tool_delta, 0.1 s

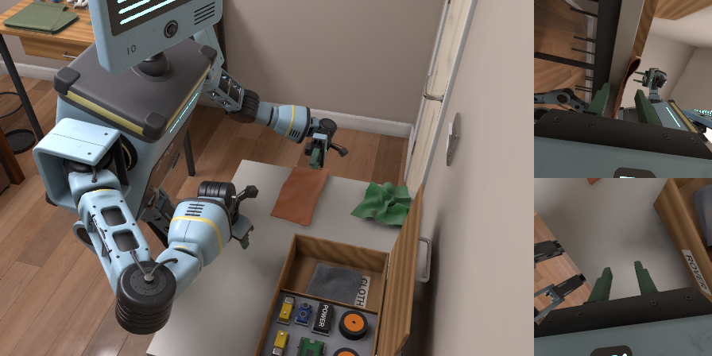R -93 979 808, 15 97 21, 81 0 -59, 40. L 130 1094 1199, -28 0 -96, 0 -100 0, 44. Base. Camera 1096, -1 69 73, 100 2 0

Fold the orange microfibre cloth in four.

R500500500 L500500501500500500500 B500500500
